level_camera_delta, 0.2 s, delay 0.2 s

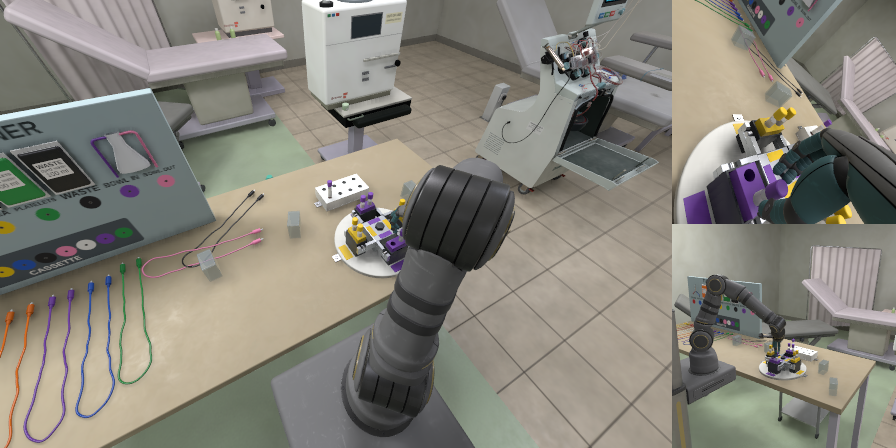R 177 548 448, -2 100 0, -83 -2 56, 28, tips 12 19 105, 18 59 106, 3 60 105. Base. Camera 672, 0 75 66, 100 0 0

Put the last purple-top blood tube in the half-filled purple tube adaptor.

R500494500500500500499t500500500i499500500m500500500 B500500500
